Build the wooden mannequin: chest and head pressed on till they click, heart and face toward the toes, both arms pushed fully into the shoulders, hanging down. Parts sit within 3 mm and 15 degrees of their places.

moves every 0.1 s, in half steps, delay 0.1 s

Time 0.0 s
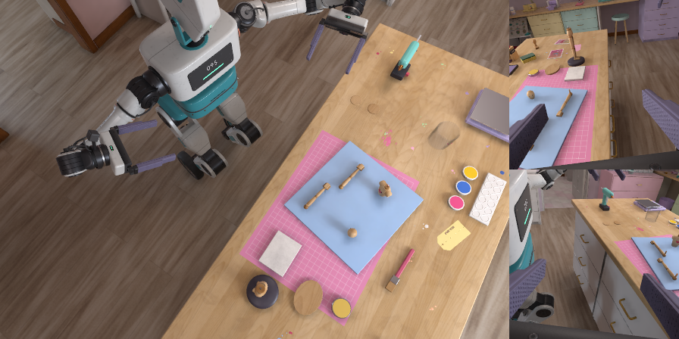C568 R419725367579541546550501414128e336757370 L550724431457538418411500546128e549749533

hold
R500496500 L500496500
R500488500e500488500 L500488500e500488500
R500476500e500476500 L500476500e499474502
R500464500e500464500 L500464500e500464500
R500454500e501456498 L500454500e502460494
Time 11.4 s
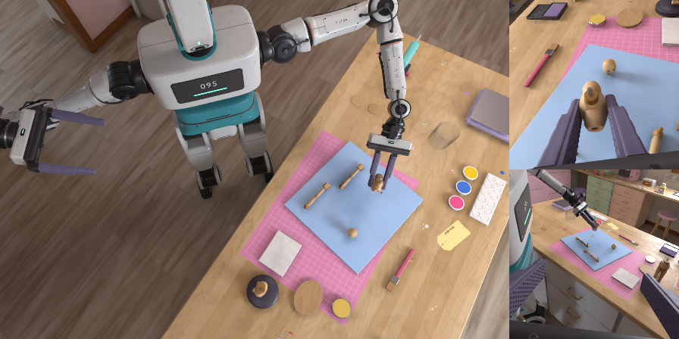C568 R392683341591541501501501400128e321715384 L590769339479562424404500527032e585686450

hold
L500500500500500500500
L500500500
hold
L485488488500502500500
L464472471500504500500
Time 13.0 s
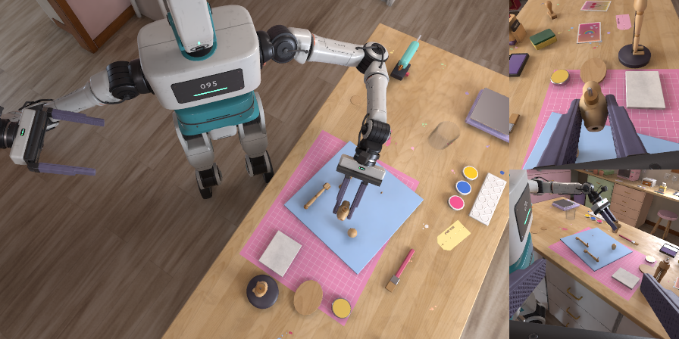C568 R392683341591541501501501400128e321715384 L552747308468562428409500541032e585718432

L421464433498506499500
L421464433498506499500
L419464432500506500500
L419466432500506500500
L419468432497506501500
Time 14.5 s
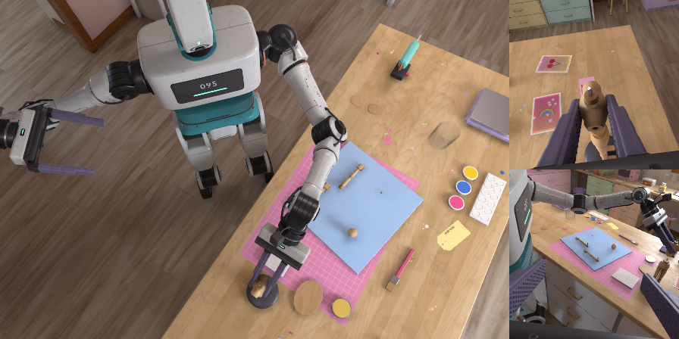C568 R392683341591541501501501400128e321715384 L490733256457563435417500556032e545719364

L502502501
hold
hold
L502502501
L503510499
L504520500502500501500
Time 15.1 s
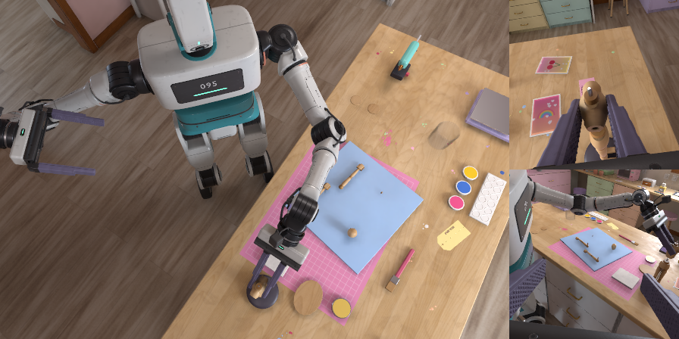C568 R392683341591541501501501400128e321715384 L490733255457562435417500555032e545720365

L503528499
L501528498
L500528500
L499528502
L502536501
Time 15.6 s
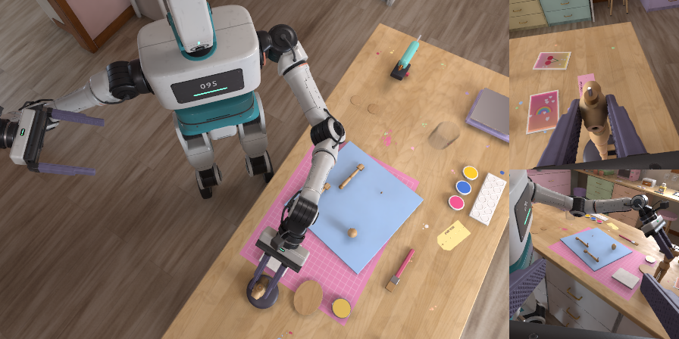C568 R392683341591541501501501400128e321715384 L490739255456562434417500555032e545722366

L502546501
L501548503
hold
hold
L502534501
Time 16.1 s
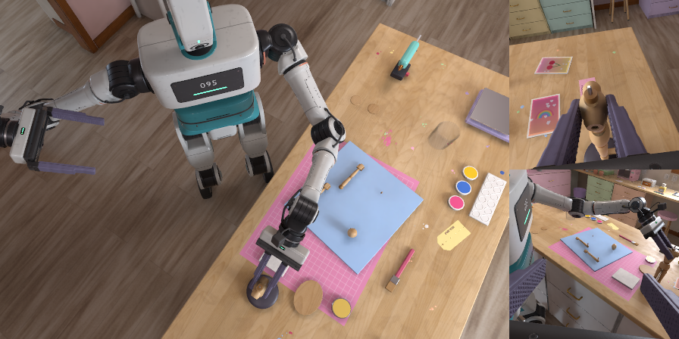C568 R392683341591541501501501400128e321715384 L490739255455558432417500555032e546724367

L502522501
L501508503
L501496503
L502494501
hold
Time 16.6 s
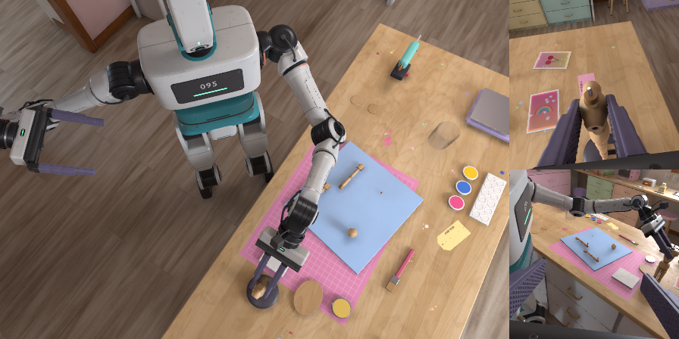C568 R392683340591541501501501400128e321715384 L490739255457562435417500555032e545722366

hold
hold
L499498502500500500516
L499500502
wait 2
L500504500500500500500
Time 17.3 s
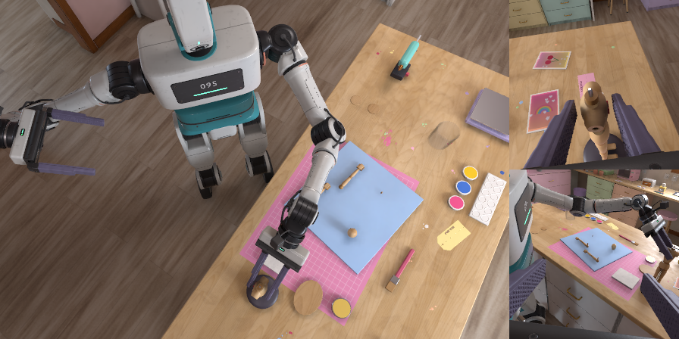C568 R392683341591541501501501400128e321715384 L490739255456562435417500556048e545722366

hold
hold
hold
L505486508500500500521
L511468515500500500519
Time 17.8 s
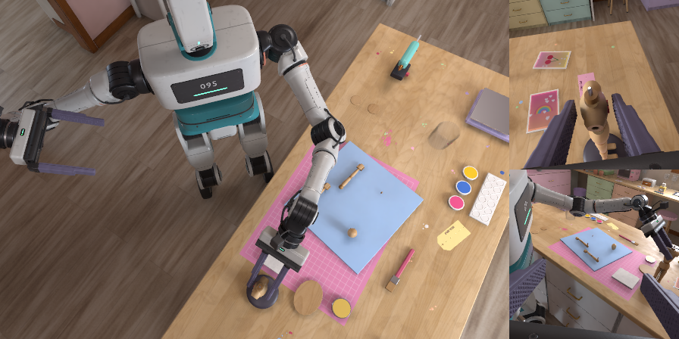C568 R392683341591541501501501400128e321715384 L490739256456562435417500556048e545722366

L517452522
L521450529e522490509
L537466544503504499500e534500522
L555492558503508497500
L566520562503510497500
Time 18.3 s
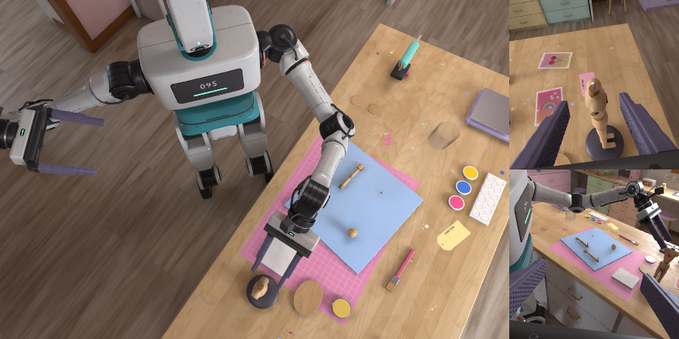C568 R392683341591541501501501400128e321715384 L498729265456563436418500557067e552720369

L572542562503510497500
L576554557505510498500
L578556554505510498500
L579556550505510498500
L580554548503510497500
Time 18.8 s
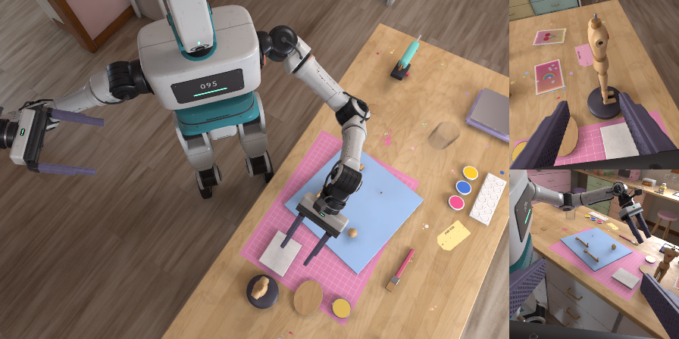C568 R392683341591541501501501400128e321715384 L518740281452566442423500564067e566726385

L581554546503510497500
L583554545506508496500
L584552543506508496500
L584552543503510497500
L585552541503510497500
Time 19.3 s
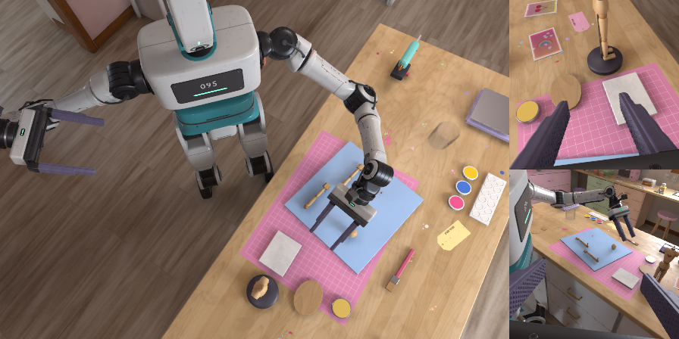C568 R392683341591541501501501400128e321715384 L541755293450570449429500570067e574727399

L587552540504508495500
L586552538504508495500
L586554538503508497500
L584556532503508497500
L579558528504508495500
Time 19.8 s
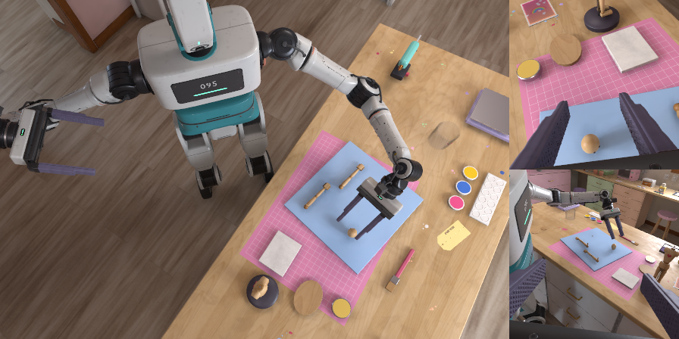C568 R392683341591541501501501400128e321715384 L565770304448572455435500576067e577727406

L557558520504508495500
L535554509503506497500
L516534502
hold
hold
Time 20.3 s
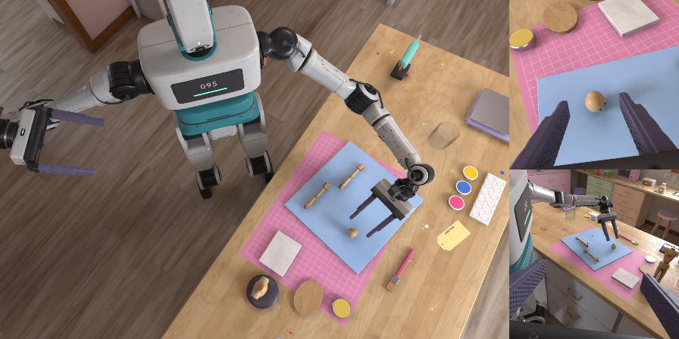C568 R392683341591541501501501400128e321715384 L576782308446574459439500579067e575727401

L500500500501500498500
L500502500501500498492
L493514495
L487528491
L480542486
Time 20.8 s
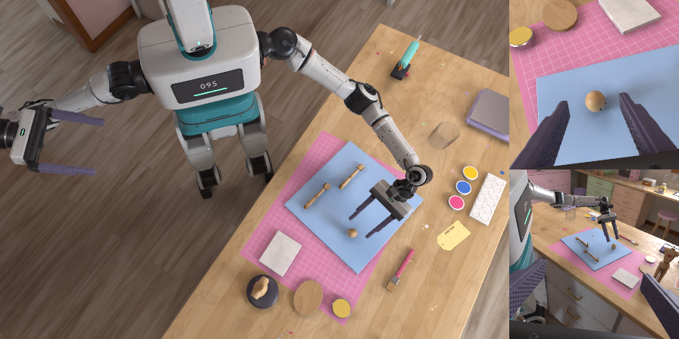C568 R392683341591541501501501400128e321715384 L575784307447575460439500579067e575728401

L477548482
L480540486
L487528489
L494514493
hold
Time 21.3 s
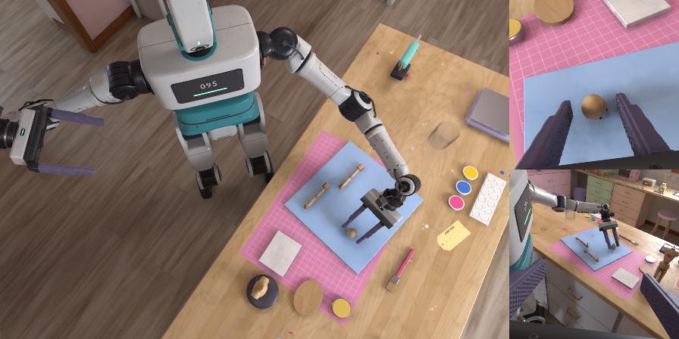C568 R392683341591541501501501400128e321715384 L570794304447575460439500579059e571731397

hold
L500500500500498500460
L500500500500498500460
L500500500500500500460
hold
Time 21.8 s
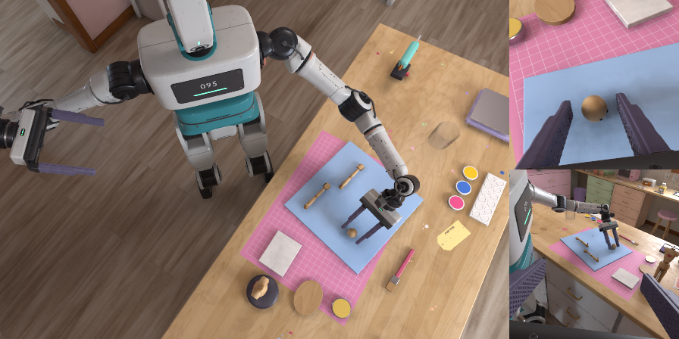C568 R392683341591541501501501400128e321715384 L570794303448575459438500579057e571732397

L500500500500500500460
L500500500500500500490
L500496500500500500490
L500484500500500500490
L500472500
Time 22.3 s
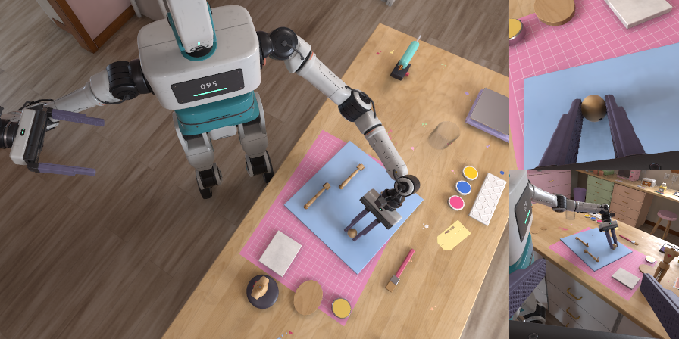C568 R392683341591541501501501400128e321715384 L570793303447575459439500579030e571732397

L500464500
L500464500
L500478500
hold
hold
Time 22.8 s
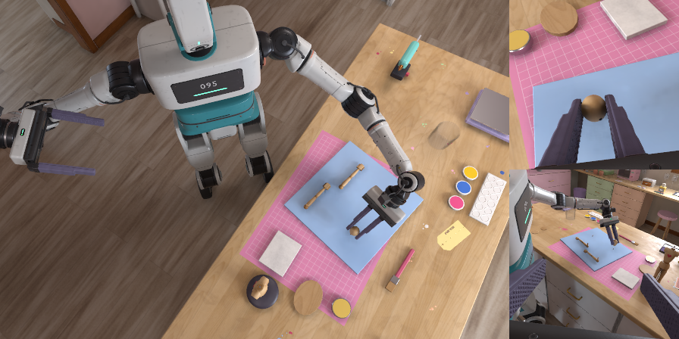C568 R392683341591541501501501400128e321715384 L570786303448575459439500579030e573729399

L500500500
L498494499
L491472496500492500500e508504518
L479446492500484500500e515502534
L460428487500480500500
L441420480500476500500
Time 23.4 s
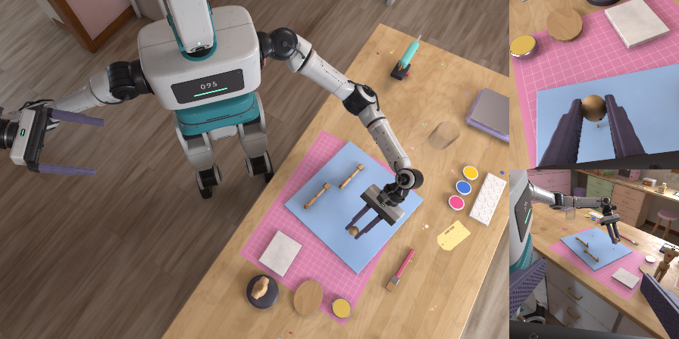C568 R392683341591541501501501400128e321715384 L568780302450575456434500575030e575730402

L431424473500474500500
L428426470499474502500
L427428467499474502500
L423432466499474502500
L422432463499474502500
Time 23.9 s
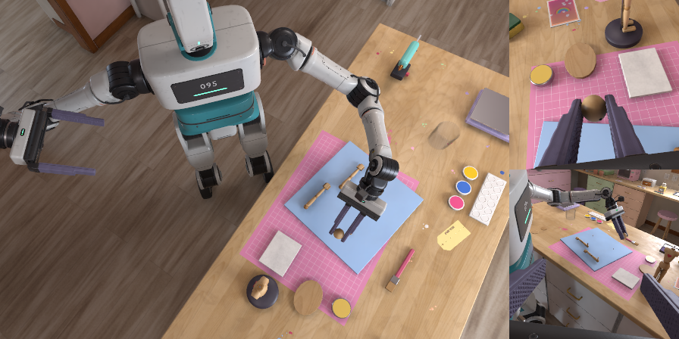C568 R392683341591541501501501400128e321715384 L550759295463575446418501557030e577726405

L425434462499474502500
L425436460500474500500
L424436458498474499500
L426436454498472499500
L427438455499472502500
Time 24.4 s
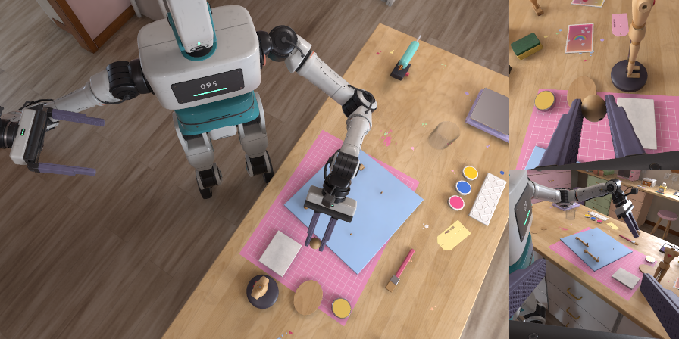C568 R392683341591541501501501400128e321715384 L529741284477575437406501535030e571723389

L428438453499474502500
L427440450498474499500
L428442449498474499500
L428444447500474500500
L430448443500474500500
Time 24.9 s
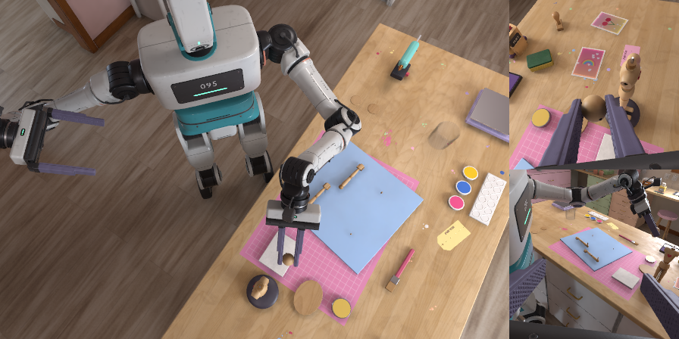C568 R392683341591541501501501400128e321715384 L509724271494574433401501510030e552713367

L431458441498474499500
L445488449498476499500
L461514461498482499500
L483518478497490501500
hold
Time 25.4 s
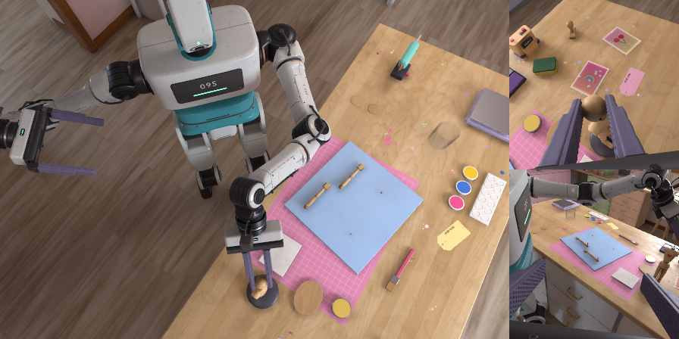C568 R392683341591541501501501400128e321715384 L492718257509575434401501487030e528700354

hold
L500500500
L498502499
L499510497501502498500
L501518498e497516501
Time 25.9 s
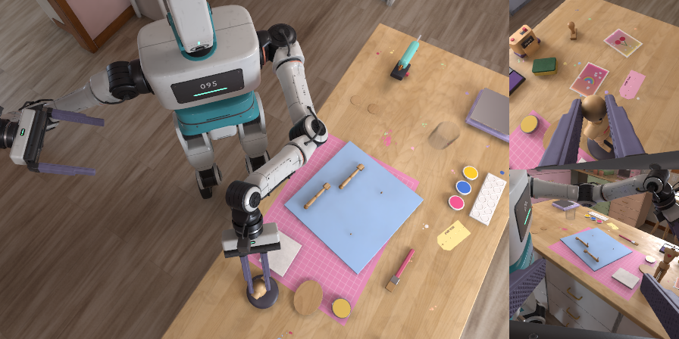C568 R392683341591541501501501400128e321715384 L492718256510574434401500486030e527701354

L501524498500502500500
L498526499
L500526500
L500528500
L500534500
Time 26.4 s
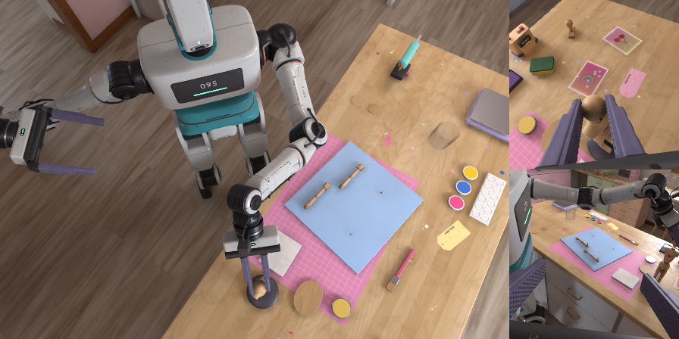C568 R392683341591541501501501400128e321715384 L492723255509573433401501487030e528705355

L500538500e506510502
L500538500e504508501
Le500504500
hold
hold
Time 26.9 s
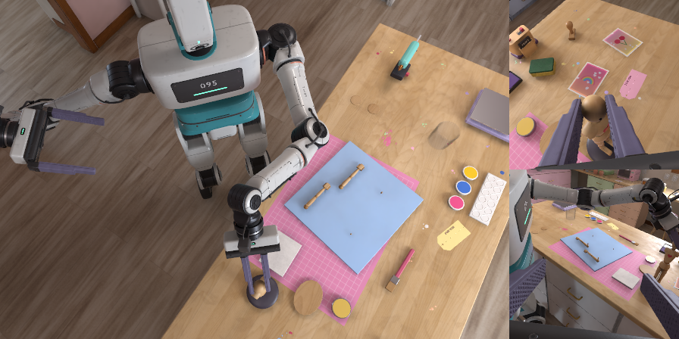C568 R392683341591541501501501400128e321715384 L492725255509572431401501487030e529706355

L500522500
L500512500
L500504500
L497496501
L497494501
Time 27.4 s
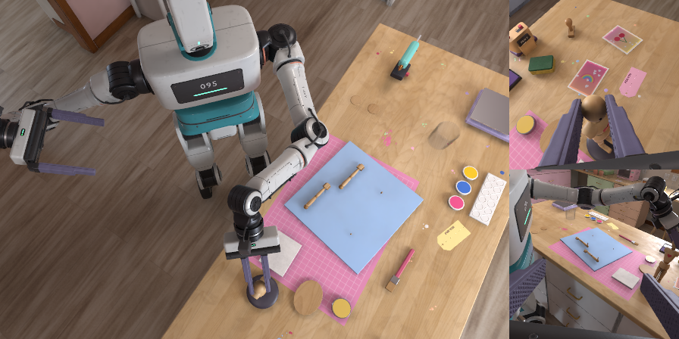C568 R392683341591541501501501400128e321715384 L492725255509574433401501487030e529705355

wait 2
L499498502500500500516
L500500500
hold
L499502502
L499502502
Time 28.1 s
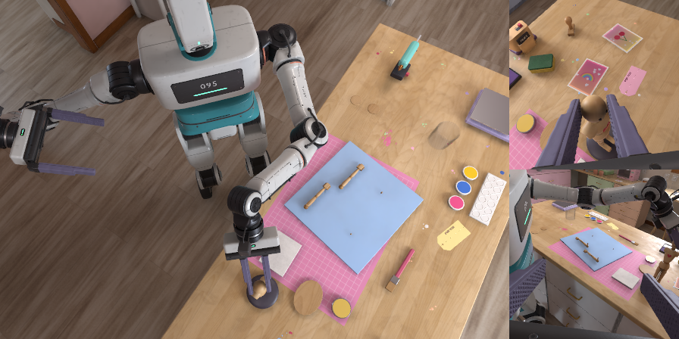C568 R392683341591541501501501400128e321715384 L492725255509574434401501487045e528704355

hold
hold
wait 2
L498484510500500500521
L498466521
L500454532
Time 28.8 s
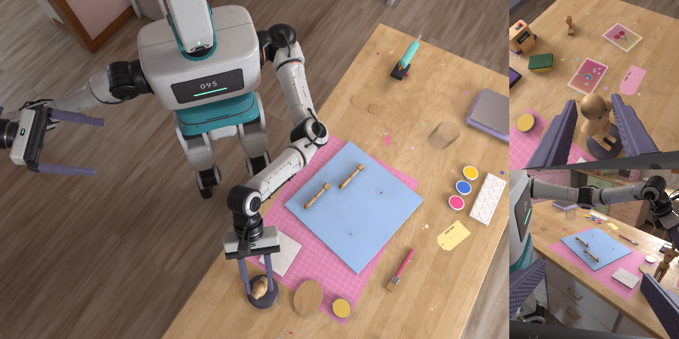C568 R392683341591541501501501400128e321715384 L492724256509574434401501487046e528704355

L506458545500496500487
L521496562502490501500e546500514
L537538576504486501500e564518523
L548564581506484502500e574522531
L551570580506484502500e572526536
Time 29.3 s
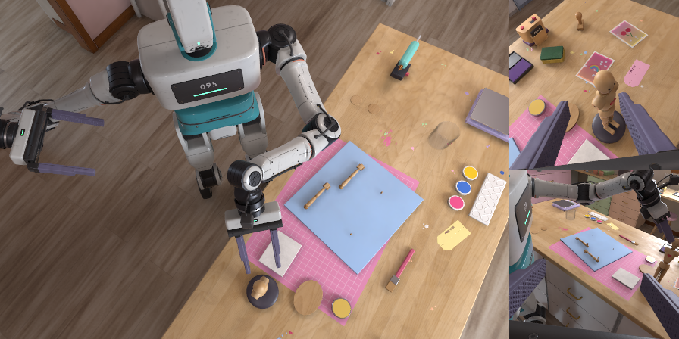C568 R392683341591541501501501400128e321715384 L496720271513574435402501481057e539703358

L551572578507484503500e568518539
L551572578507484503500e564524544
L556572577506484502500e557532546
L556570577506484502500e560524551
L559568576506484502500e557510552
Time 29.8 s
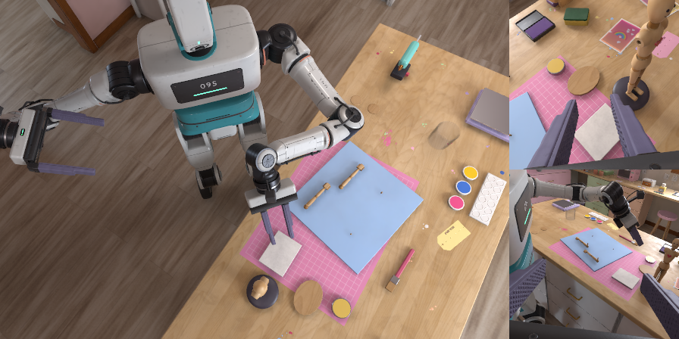C568 R392683341591541501501501400128e321715384 L510739292520577440406499467044e557710370

L560566577506484500500
L560566577506484500500
L562562578506484502500
L564558578506484502500
L565554576506484502500
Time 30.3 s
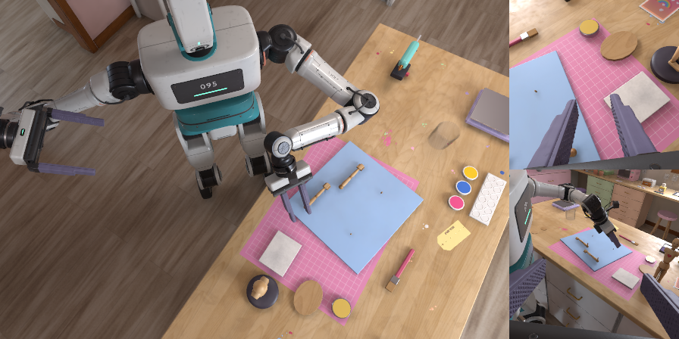C568 R392683341591541501501501400128e321715384 L526756313527580446411499454044e572716386

L567552577506484502500
L569550576506484502500
L573546577504484501500
L576542576504484501500
L577538573506484502500
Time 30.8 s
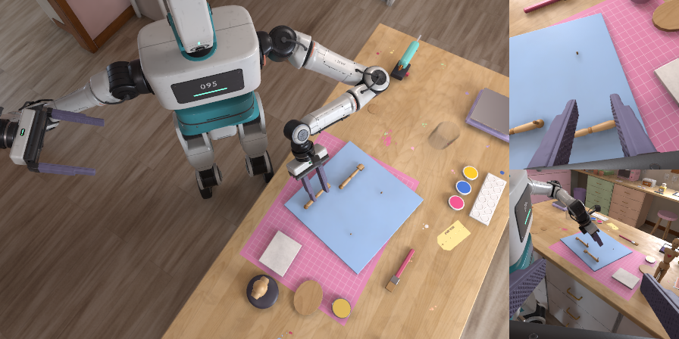C568 R392683341591541501501501400128e321715384 L545770335533582454419499441044e583716411

L577536566506486502500
L570536551504488501500
L558534533502490501500
L535522516503494499500
L511508504
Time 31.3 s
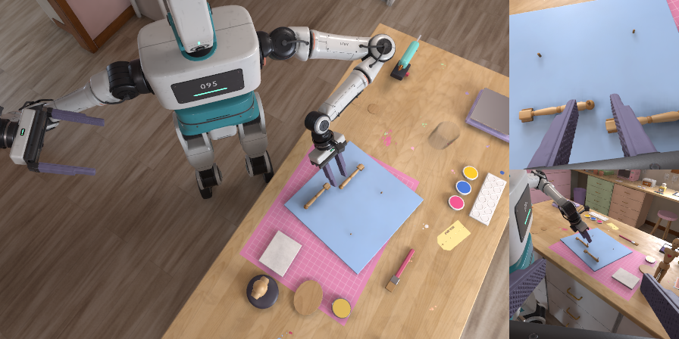C568 R392683341591541501501501400128e321715384 L564780350537584460427500431044e587708432

hold
hold
L503510497499498502492
L507524492
L511534487
